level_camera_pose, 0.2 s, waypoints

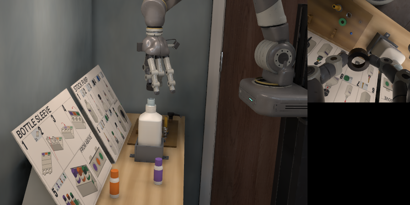R 9 329 1465, 1 100 1, 40 0 -92, 36, tips 0 -31 175, 30 100 175, 0 28 177, -30 99 175. Camera 575, 1 27 96, 100 -3 0
R502582616501600501540500408036t500500500i500500500m500500500r500500500

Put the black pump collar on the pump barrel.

R501572594503600500597497475022t500529489m500457480r500499501
